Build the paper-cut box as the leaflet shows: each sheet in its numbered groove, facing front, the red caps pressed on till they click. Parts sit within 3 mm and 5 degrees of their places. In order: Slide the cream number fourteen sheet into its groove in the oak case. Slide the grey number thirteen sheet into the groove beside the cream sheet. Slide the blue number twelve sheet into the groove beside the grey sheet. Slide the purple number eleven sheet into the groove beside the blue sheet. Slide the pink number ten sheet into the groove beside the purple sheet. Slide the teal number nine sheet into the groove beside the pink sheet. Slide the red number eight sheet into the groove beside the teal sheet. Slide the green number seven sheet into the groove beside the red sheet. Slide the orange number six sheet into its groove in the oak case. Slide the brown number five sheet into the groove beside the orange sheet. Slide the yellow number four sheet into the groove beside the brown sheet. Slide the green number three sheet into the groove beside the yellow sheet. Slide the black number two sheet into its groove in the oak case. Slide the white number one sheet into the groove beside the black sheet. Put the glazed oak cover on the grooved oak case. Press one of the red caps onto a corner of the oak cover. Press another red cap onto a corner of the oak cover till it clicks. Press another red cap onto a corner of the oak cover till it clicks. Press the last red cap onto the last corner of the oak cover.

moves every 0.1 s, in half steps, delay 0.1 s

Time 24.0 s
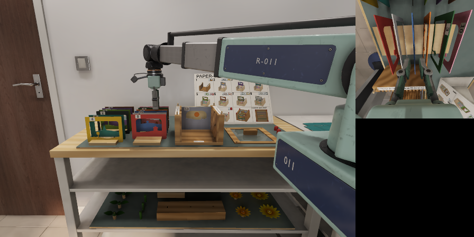C515 R477544466500600500502500600021e491490446

hold
hold
R500500500500500500479
hold
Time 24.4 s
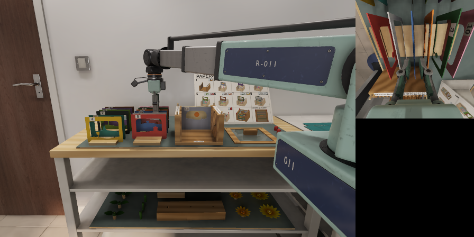C515 R477546466500600500502500600021e491491446

hold
hold
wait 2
R500494500
R500466500
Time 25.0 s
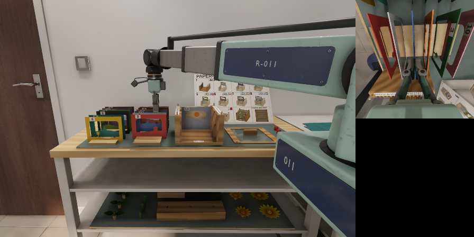C515 R477546466500600500502500600001e491491446

R500432500
R500398500
R502380499
R507370500
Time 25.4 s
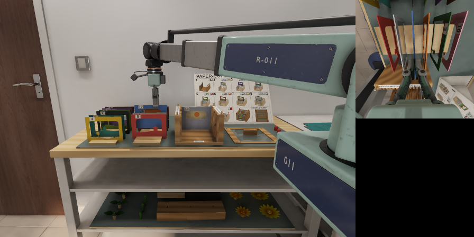C515 R476537467500600500502500600001e491484446

R520370500
R548386501
R580410502
R608444503
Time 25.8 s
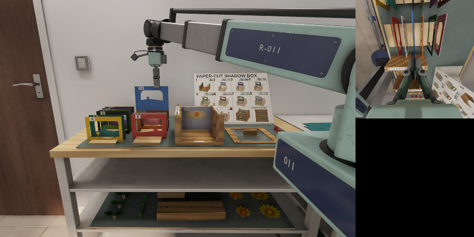C515 R480516467500600500502500600001e493465446

R625472505
R632490504
R635498505
R636500503
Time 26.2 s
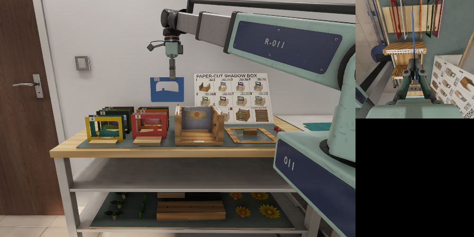C515 R502509467500600500502500600001e515459446

R635502505
R621514503
R598526503
R562526502
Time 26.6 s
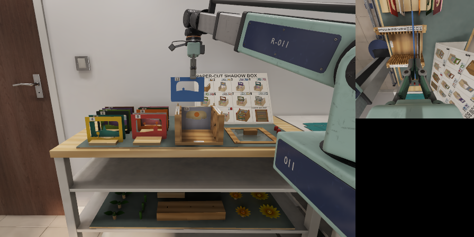C515 R521509468500600500502500600001e530460446

R531518501
hold
hold
R500502500
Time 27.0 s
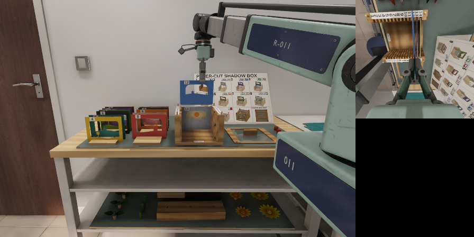C515 R529513468500600500502500600001e537463445

hold
hold
R500506500
R500514500
R500526500
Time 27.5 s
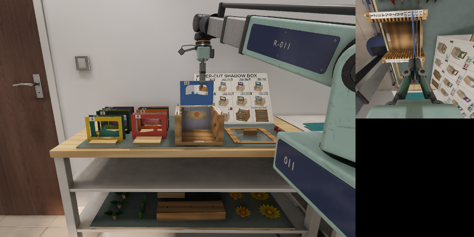C515 R529513468501600500502500600001e537463445

R500540500
R500564500
R500588500
R500604500
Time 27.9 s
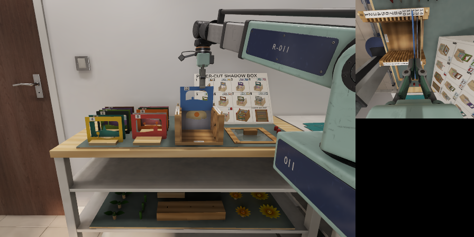C515 R529523468501600500502500600001e537472445

R500606497
R500586497
R500562497
R500536500
